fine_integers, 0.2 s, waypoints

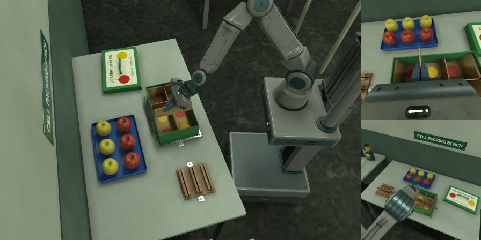R 644 113 136, 68 23 -70, 32 -95 0, 2. Base. Camera 554 883 1205, 2 -55 -83, -100 -4 0
64435,11299,13571,-27497,-4447,-11549,223,0,0,0

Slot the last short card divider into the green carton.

64442,11305,11860,-27494,-4447,-11553,23,0,0,0
